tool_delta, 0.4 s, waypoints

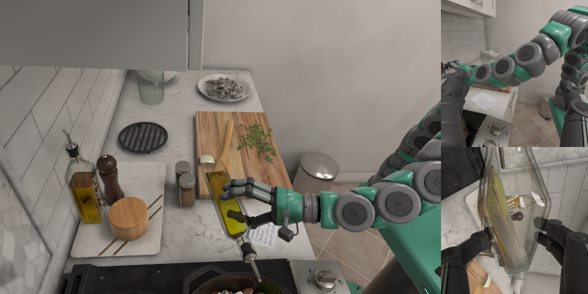R 64 499 398, -96 22 17, -20 -98 9, 52, tips 0 -35 145, 12 33 146, -12 35 146. L 419 362 213, -27 7 96, 96 -1 27, 126, tips 0 75 145, 12 -74 147, -12 -74 147. Camera 707, 5 65 76, 100 -8 0

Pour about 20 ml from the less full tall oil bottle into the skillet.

R506503496486493471485t500531490i500477494m500477494 L500500500
